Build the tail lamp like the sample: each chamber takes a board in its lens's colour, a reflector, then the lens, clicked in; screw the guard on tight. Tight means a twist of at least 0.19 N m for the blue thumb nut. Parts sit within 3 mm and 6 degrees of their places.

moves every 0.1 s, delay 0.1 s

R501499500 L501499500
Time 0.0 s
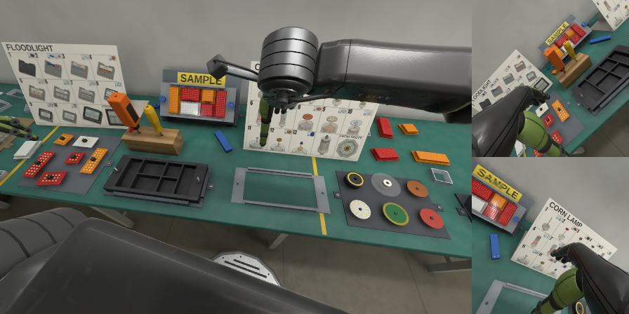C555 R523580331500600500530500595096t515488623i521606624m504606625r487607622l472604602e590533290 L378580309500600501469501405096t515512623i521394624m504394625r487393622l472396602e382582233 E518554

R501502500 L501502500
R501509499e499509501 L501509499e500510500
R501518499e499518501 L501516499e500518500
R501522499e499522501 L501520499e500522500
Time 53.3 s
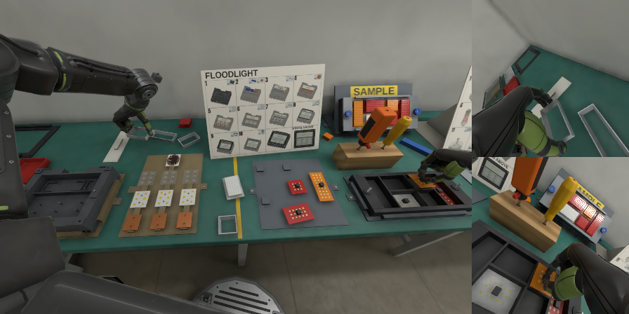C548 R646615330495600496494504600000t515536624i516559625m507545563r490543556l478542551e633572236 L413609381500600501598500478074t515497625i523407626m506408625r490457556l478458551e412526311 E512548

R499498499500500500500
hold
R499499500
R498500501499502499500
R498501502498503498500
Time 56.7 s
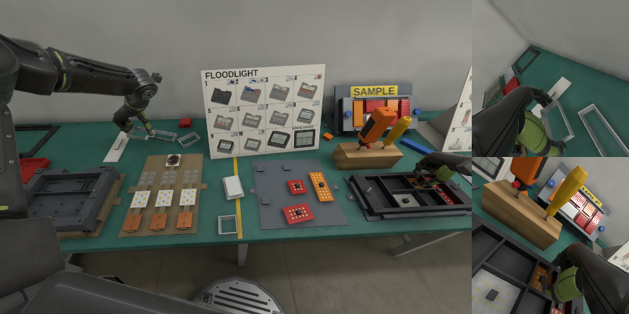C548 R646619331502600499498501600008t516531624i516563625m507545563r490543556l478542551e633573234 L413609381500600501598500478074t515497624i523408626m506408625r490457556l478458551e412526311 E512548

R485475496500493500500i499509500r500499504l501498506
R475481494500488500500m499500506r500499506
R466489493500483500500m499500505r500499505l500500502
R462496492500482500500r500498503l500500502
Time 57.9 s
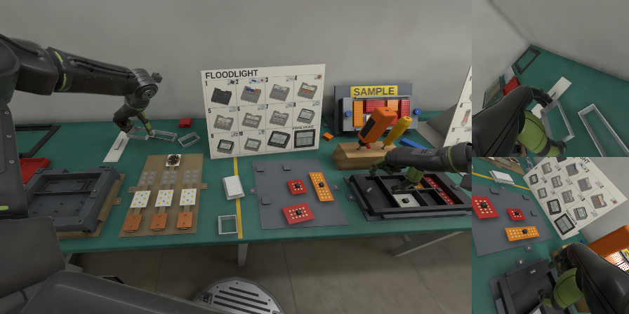C548 R606610323502600500434501575027t515517624i515575625m506544574r490540566l479539560e634573234 L413609381500600501598500478074t515497624i523408626m506408625r490457556l478458551e413526311 E512548

R462499492500482501500e497505512
R462499492500482500500
R463499491500482500500
R463499491499481500500
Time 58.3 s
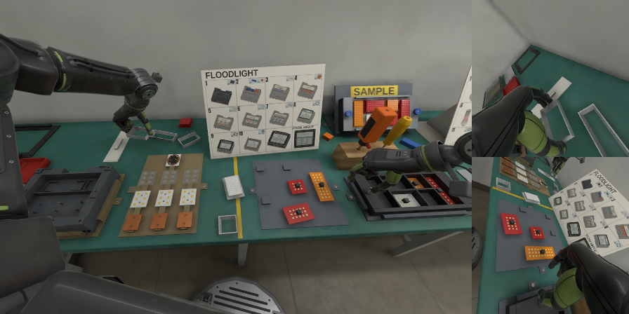C548 R589609320501600501416500555027t515517624i515575625m506544574r490540566l479539560e632575238 L413609381500600501598500478074t515497624i523408626m506408625r490457556l478458551e413526311 E512548

R462499492499482500500
R462499493500482501500
R463500492500482501500
R463499491500482500500
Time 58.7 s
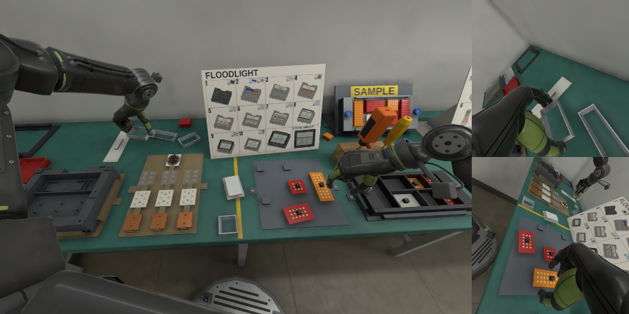C548 R573610317500600500405500530027t515517624i515575625m506544574r490540566l479539560e629579247 L413609381500600501598500478074t515497624i523408626m506408625r490457556l478458551e413525311 E512548

R463499491500482500500
R463499492500482500500
R462500492500481500500 Lt501490501i500503501
R463502492499481500500
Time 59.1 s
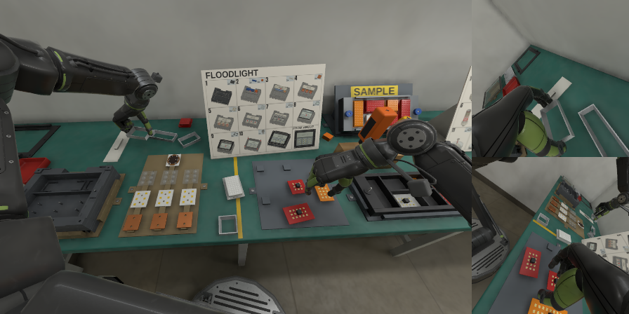C548 R557609314501600501400501503027t515517624i515575625m506544574r490540566l479539560e623583257 L413609381500600501598500478074t515497624i523408626m506408625r490457556l478458551e413525311 E512548

R465505492499483500500
R475511494500487500500
R487516497500491501500
R496511498500495501500
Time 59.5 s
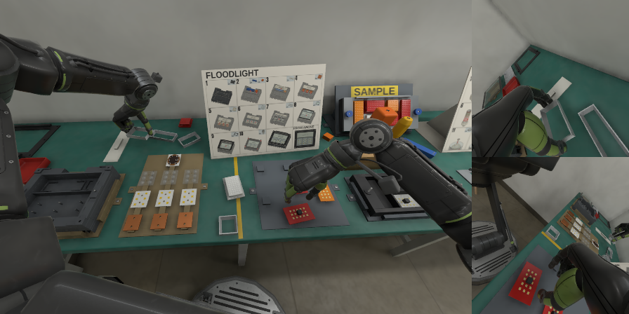C549 R544613311501600500402501480027t515517624i515575625m506544574r490540566l479539560e615587267 L413609381500600501598500478074t516497625i523408626m506408625r490457556l478458551e413525311 E512548

hold
R501499499
hold
R500499499
L500497498
L498494497500501500500
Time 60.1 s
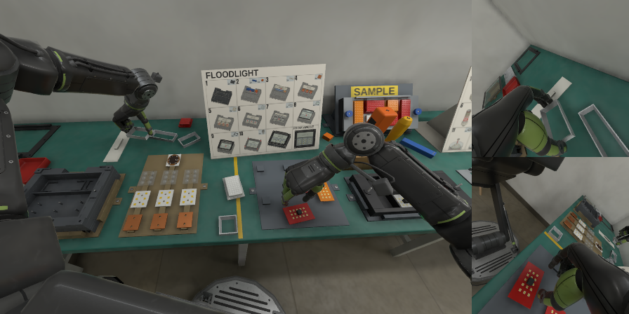C549 R543615311500600500403500477027t515517624i515575625m506544574r490540566l479539560e614588268 L413609381500600501598500478074t516497625i523408626m506408625r490457556l478458551e413525311 E512548

L496490495t499490500m500507499
L494486493500502500500
L493482490500504500500
L492479487500505500500
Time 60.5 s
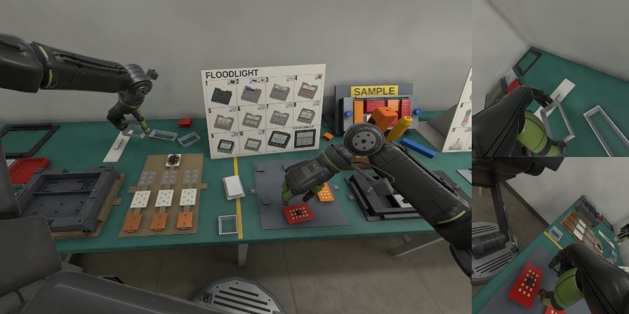C549 R543615311500600500403500477027t515517624i515575625m506544574r490540566l479539560e614588268 L411605378500600501597500476074t515497625i523408626m506408625r490457556l478458551e410523308 E512548

L491476484500505500500
L491475483500506500500e477493477
L492474480500508500500
L493474478500510500500
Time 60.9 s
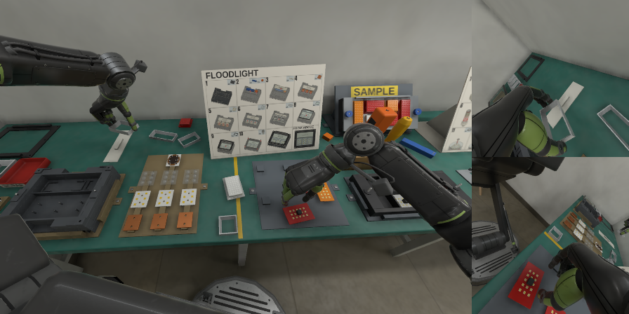C548 R543616311500600500403500477027t515517624i515575625m506544574r490540566l479539560e614589268 L407595372500600501594500467074t515497625i523408626m506408625r490457556l478458551e402519299 E512548

L495474476500512500500e473500468
L498475474500514500500e471507466
L500477473499515500500e472513467
L502478474499516500500e474518468
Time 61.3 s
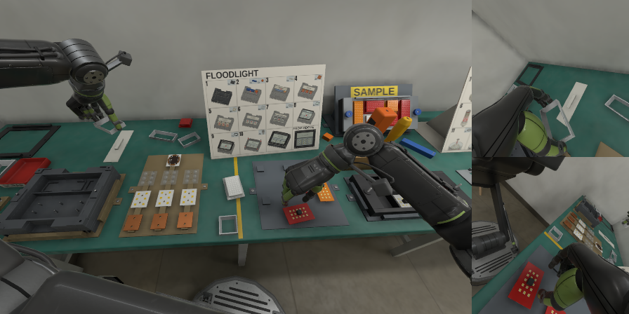C548 R543616311500600500403500477027t515517624i515575625m506544574r490540566l479539560e614588268 L405584362500600501586501450074t515497625i523408626m506408625r490457556l478458551e390519285 E512548

Re502497500 L505479475500518500500e475524471
L508481474500520500500e477532474
L510483475499520500500e480538479
L512484476499522500500
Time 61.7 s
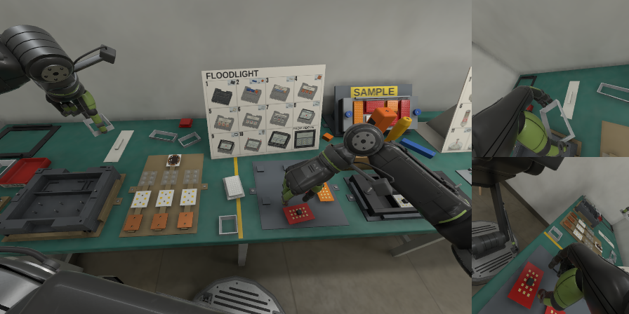C548 R544616311500600500403500477027t515517624i515575625m506544574r490540566l479539560e614588268 L407576351500600501569501428074t515497625i523408626m506408625r490457556l478458551e378530272 E512548

L515483477500524500500
L517483477500525500500
L518484477499526500500
L520483478499528500500
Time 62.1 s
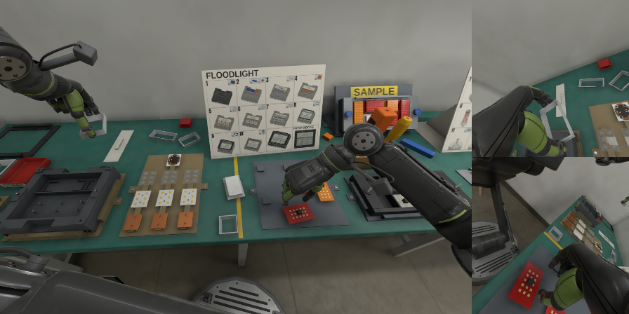C548 R544616311500600500403500477027t515517624i515575625m506544574r490540566l479539560e614588268 L413569341500600501540501408074t515497625i523408626m506408625r490457556l478458551e374550267 E512548

L520483479499529500500
L520484480499528500500e503517507
L518485483499525500500e503511508
L514488488500519500500
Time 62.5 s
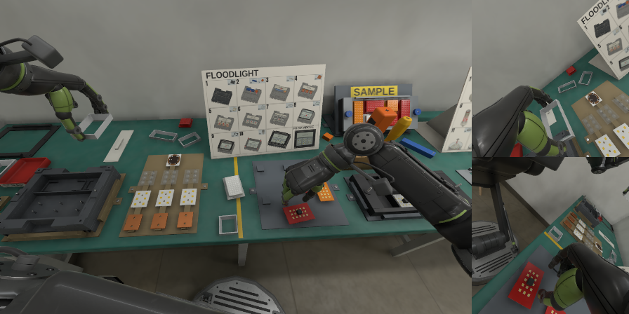C548 R544615311500600500403500477027t515517624i515575625m506544574r490540566l479539560e614588268 L421563332500600500498500400074t515498625i523408626m506408625r490457556l478458551e374561270 E512548

L510492492500513500500
L508494494499508499500e500500502
L505495496499505499500
hold
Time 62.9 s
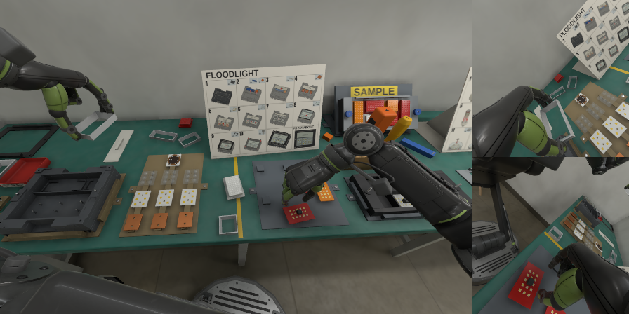C548 R544615311500600500403500477027t515517624i515575625m506544574r490540566l479539560e614588268 L425560329500600500481500402074t515497625i523408626m506408625r490457556l478458551e375562271 E512548

hold
R504501496t500505500i500496500 L501499498
R507502493t500502500i500497500
R509502492t500506499i500494499m500500499r500500499l500500499
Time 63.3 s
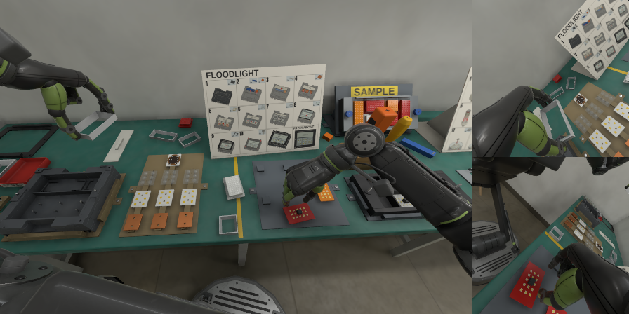C548 R545616310500600500403500477024t515520624i515574625m506544574r490540566l479539560e615588268 L425560329500600499479500402074t515497625i523408626m506408625r490457556l478458551e375562272 E512548

R509503492t500504500i500496500m500500501r500500501l501500500
R506509494m500500501
R502513497t500502501i500497501l500500501
R501513498t500503500i500496500
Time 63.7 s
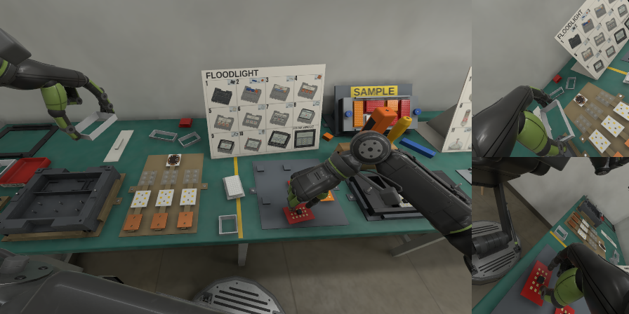C548 R547619308500600500403500477018t515524624i515570625m506543574r490540567l479539560e617588264 L425559329500600499480500402074t515497625i523408626m506408625r490457556l478458551e375562272 E512548

R501510497t500504500i500496500r500500499
R502505497t500506499i500494499m500500499l500500499
Rt500513497i501488497m500500497r500500497l501500497
Rt500502499i500497499m500501500r500501500l501500500
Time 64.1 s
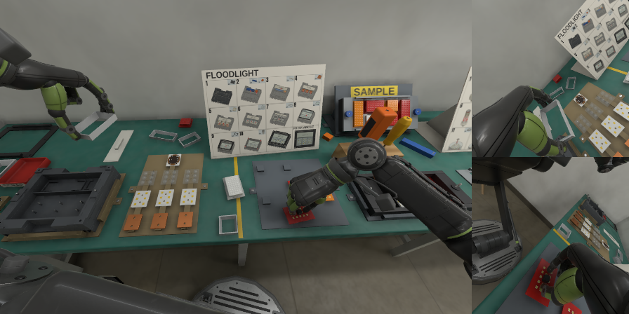C548 R547623307500600500403500477009t516529624i516564625m506543574r490540566l478539559e617590262 L425560329500600499480500402074t515498625i523408626m506408625r490457556l478458551e375562272 E512548

Rt500506498i501493498m500500499r500501499l500500499
R500500500t499494502i499507502m500500502r500500501l500500501
Ri499506502l500500501
Ri499507502
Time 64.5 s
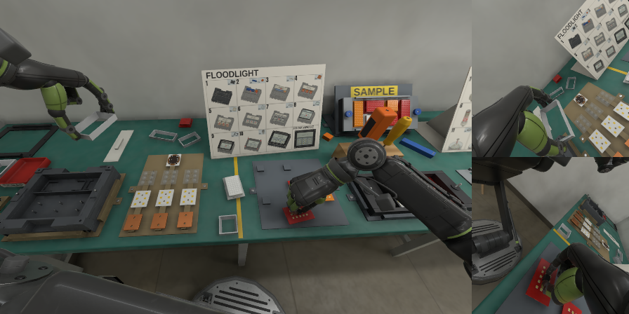C548 R547623307500600500403500477006t515531624i516562625m506543573r490540565l479539559e617590262 L425559329500600499480500402074t515497625i523408626m506408625r490457556l478458551e375562272 E512548

Rt500504500i500496500
Rt500506500
Rt500506500i500494500
R500499500t500501500i500499500
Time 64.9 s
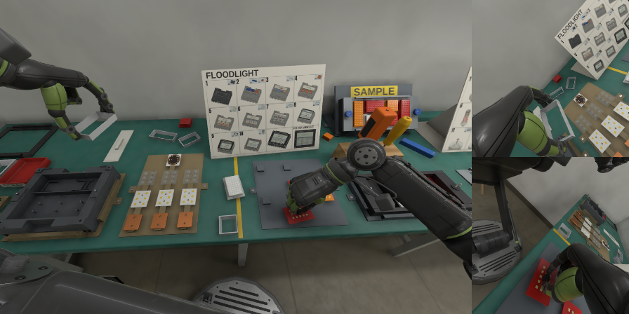C548 R547623307500600500403500477004t515533624i515561625m506544574r490540566l479539560e617590262 L425559329500600499480500402074t515497625i523408626m506408625r490457556l478458551e375562272 E512548

Rt501505499i501495499m500500499l500500499 Lt501489501i500502500
Rt501509497i501491497m500500497r500500497l500500497
R501498499t501512496i502488496l501500497
R501493499m500500497r500500497
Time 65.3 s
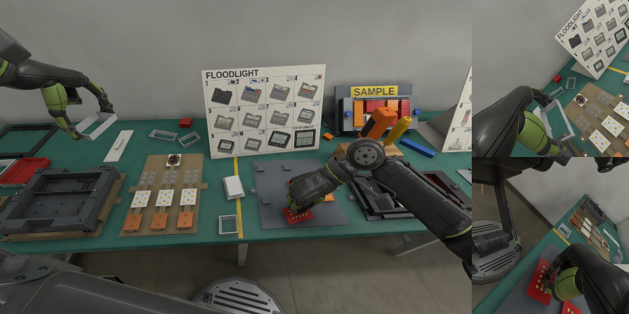C548 R547623307500600500403500477000t515536624i516558625m506544572r490540564l478539558e617590262 L425560329500600499480500402074t516497625i523408626m506408625r490457556l478458551e375562272 E512548

R501486499t501510497m500500497r500500497l501501498
R501475502m500500497l501501498
R502467506m500500497r500500497l500500498
R504467516m500500497r500500497l500500498
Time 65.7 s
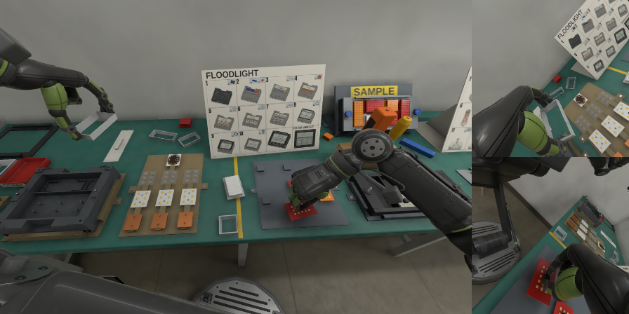C548 R547615308500600500403500477000t515536624i516558625m506544569r490540561l479540555e617588264 L425559329500600499480500402074t516497625i523407626m506408625r490457556l478458551e375562272 E512548

R506471524 Lt499490500
R506479525m500500497r500501498l500501498
R505486521501500501500
R503494512m500500497r500501498l500501498
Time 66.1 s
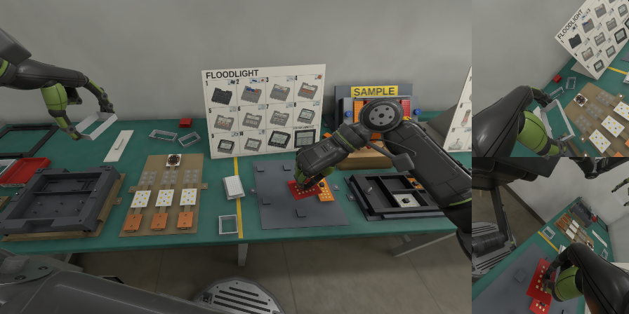C548 R549604318500600500403500477000t515536624i516558625m506544565r490540558l479540553e614582272 L425560329500600499480500402074t515497625i523407626m506408625r490457556l478458551e375562271 E512548

hold
R501499499
Rm500501499r499502499l500501500
B500499499
B503492492
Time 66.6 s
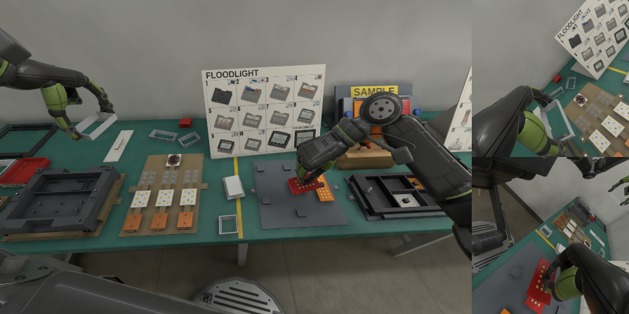C548 R550604320499600501403499477000t515536624i516558625m506544563r490541556l478541551e613582274 L425560329500600499480500402074t515497625i523407626m506408625r490457556l478458551e375562272 E512548

B507479480
B512465467
B515454457
B516448451
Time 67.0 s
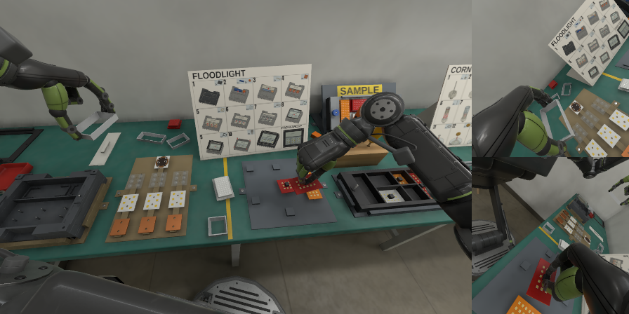C548 R551603320500600501403500477001t515536624i516558625m506545563r490543556l478542551e617582273 L427560329501600500480500402074t515497625i523408626m506408625r490457556l478458551e378561272 E512548

B517446449
L498499499 B516450453
L498499499501500500500 B513459462
R496497498500500499500 B509471472
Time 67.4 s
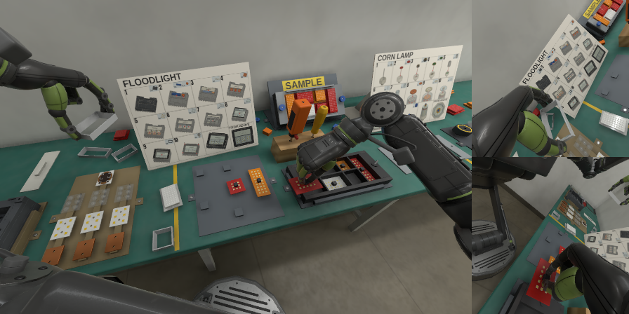C549 R549604320499600500403499477001t515536624i516558625m506545563r490543556l478542551e612582273 L425559329500600499480499402074t515497625i523408626m506408625r490457556l478458551e373562271 E512548

B504486485
hold
hold
hold
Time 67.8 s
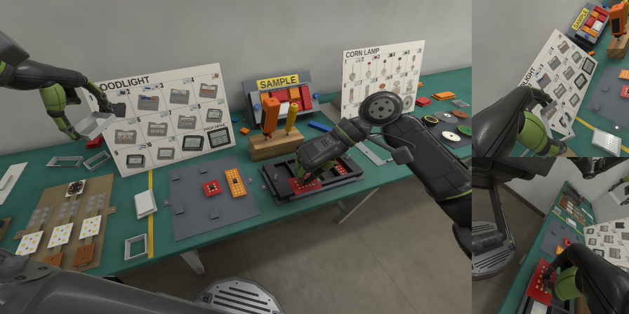C548 R549604320499600500403499477001t515536624i516558625m506545563r490543556l478542551e612581274 L424559329499600500480500402074t515497625i523408626m506408625r490457556l478458551e374563272 E512548

hold
hold
hold
hold
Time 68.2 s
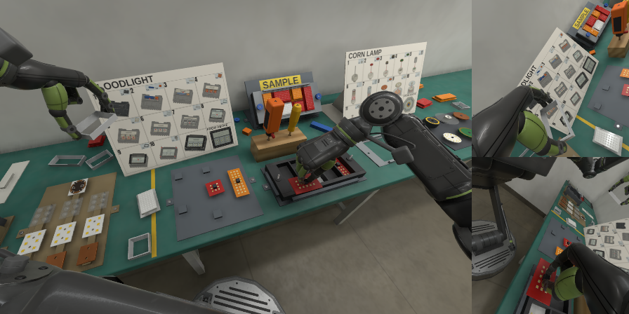C548 R550604320500600500403500477001t515536624i516558625m506545563r490543556l478542551e613581273 L425559329500600500480500402074t515497625i523408626m506408625r490457556l478458551e375562271 E512548

hold
R503501510500499499500
R508503523499498499500
R511506535498497499500
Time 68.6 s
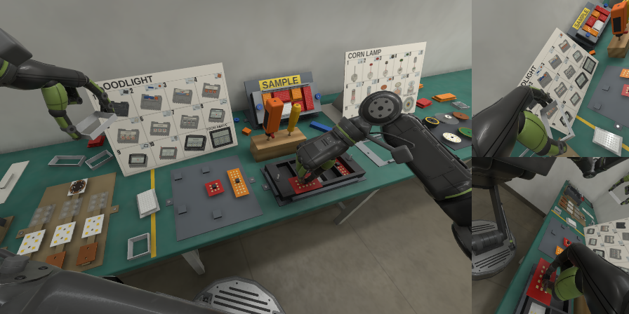C548 R550604322500600500403500477001t515536624i516558625m506545563r490543556l478542551e613581275 L425559329500600500480500402074t515497625i523408626m506408625r490457556l478458551e375562272 E512548

R513508542498497498500
R513510544499496498500
R513512542499496498500
R509514528500497498500
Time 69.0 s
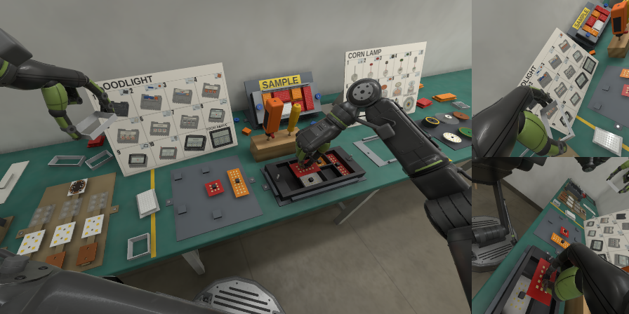C548 R555608339502600497404501472001t515536624i516558625m506545563r490543556l478542551e603577285 L425560329500600500480500402074t515497625i523408626m506408625r490457556l478458551e375562271 E512548

R505514513
R503509504501500499500
hold
hold
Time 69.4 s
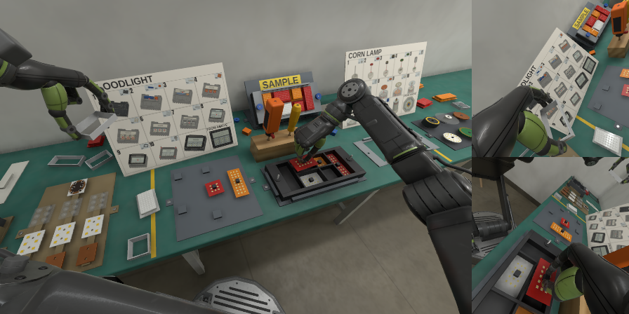C548 R558614347504600496405503470001t515536624i516558625m506545563r490543556l478542551e596576290 L425559329500600500480500402074t515497625i523408626m506408625r490457556l478458551e375562271 E512548

hold
R501499500
R503500501500501500500
R505500501500502501500
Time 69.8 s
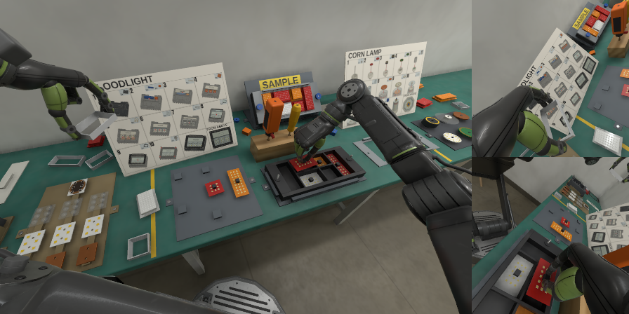C548 R558614348505600496405503470001t515536624i516558625m506545563r490543556l478542551e596576290 L425559329500600500480500402074t515497625i523408626m506408625r490457556l478458551e375562271 E512548

R506500501500502501500
R506500501499502501500
R505500502499502501500
R504501501
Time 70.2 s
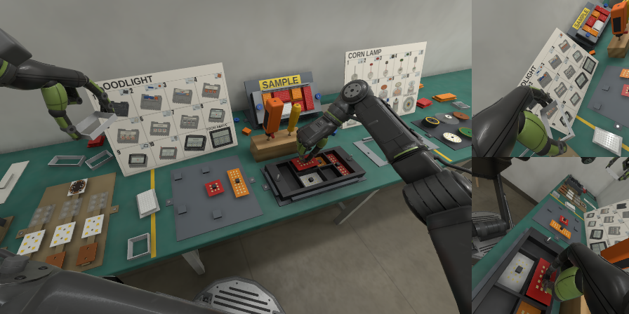C548 R560614349503600495404502473001t515536624i516558625m506545563r490543556l478542551e596575290 L425559329500600500480500402074t515497625i523408626m506408625r490457556l478458551e375562271 E512548

R502503500
R501505499
R499504500
R498504500
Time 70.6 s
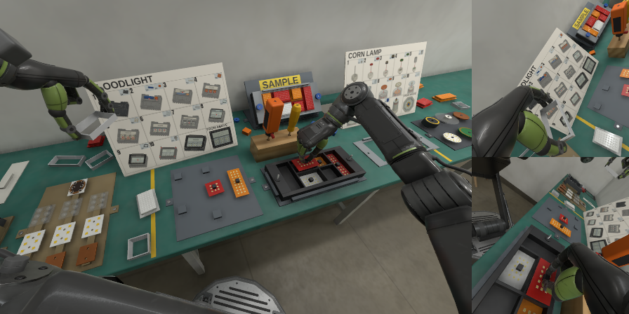C548 R561616349503600495404501474001t515536624i516558625m506545563r490543556l478542551e596576290 L425559329500600500480500402074t515497625i523408626m506408625r490457556l478458551e375562271 E512548

R497503501
R497503501
R497503501
R499504499502501502500
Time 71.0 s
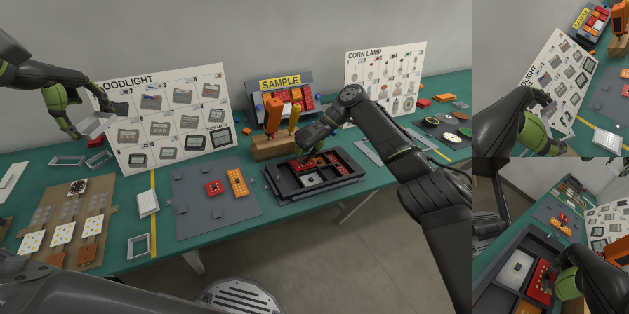C548 R559618350503600495404501473001t515536624i516558625m506545563r490543556l478542551e594576291 L425559329500600500480500402074t515497625i523408626m506408625r490457556l478458551e375562271 E512548

R502504498504501505500
R503504497503500504500
R503504499
R501504499
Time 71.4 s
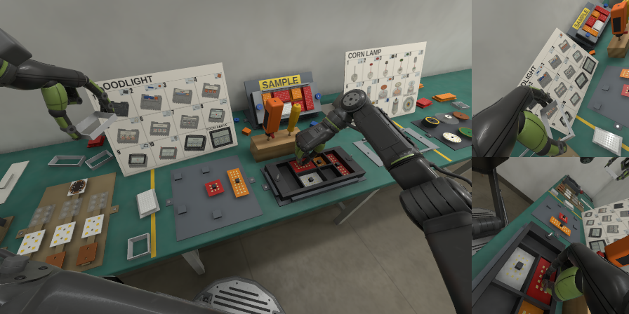C548 R560620350498600498403498474001t515536624i516558625m506545563r490543556l478542551e596579289 L425559329500600500480500402074t515497625i523408626m506408625r490457556l478458551e375562272 E512548

R500505499
R501505499
R501505499
R501505499
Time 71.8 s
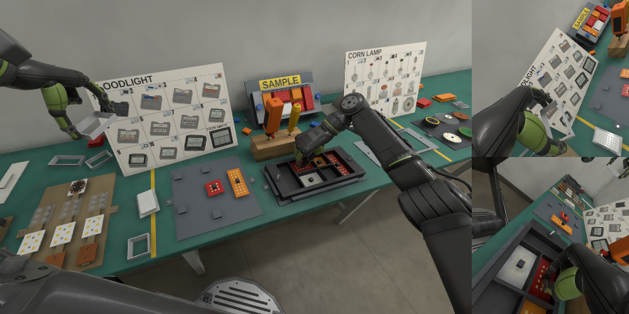C548 R560623350499600498403498474001t515536624i516558625m506545563r490543556l478542551e596580289 L425559329500600500480500402074t515497625i523408626m506408625r490457556l478458551e375562271 E512548

R501504499
R501499499
hold
hold
hold
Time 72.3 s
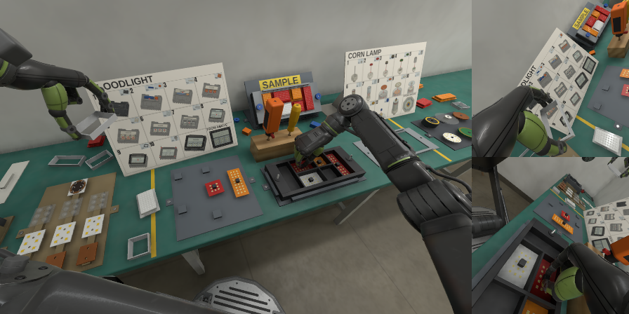C548 R560624350499600498404498474001t515536624i516558625m506545563r490543556l478542551e596580289 L425559329500600500480500402074t515497625i523408626m506408625r490457556l478458551e375562272 E512548

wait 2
Rt502510497i501491497
Rt501505499i501495499
R501497499t500499500i500501500
R500494499t500498500i500502500
R500491499500500501500t500496500i499504500
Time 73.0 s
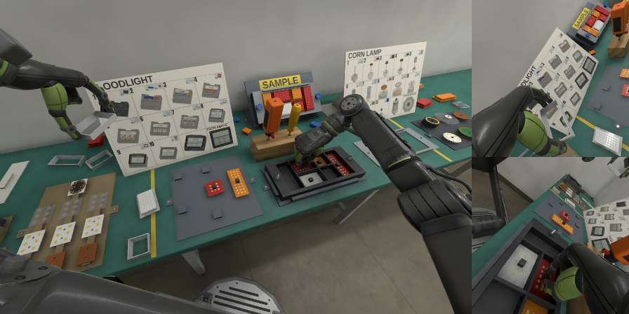C548 R560623350499600498403498474003t515534624i516559625m506545563r490543556l478542551e596580289 L425559329500600500480500402074t515497625i523408626m506408625r490457556l478458551e375562271 E512548

R501486499t500488500i499512500m500499503r500499502l500499502
R500481498t500484500i499515500m500500504r500499504l500499503
R497477497500503500500t500488500m500499508r501497505l501498505
R492475496500507500500m500499507r500499506l501499503
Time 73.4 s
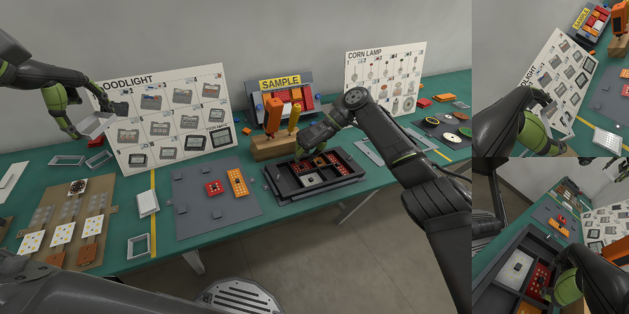C548 R559617349498600498403497474022t515521624i515572625m506545566r490541559l478541554e596578289 L425559329500600500480500402074t515497625i523408626m506408625r490457556l478458551e375562271 E512548

R486480495500513500500m500500506
R480489494500517500500m500500503r500501503l500500502
R478495493500518500500m500500502r500500502
R477497492500518500500r500500502
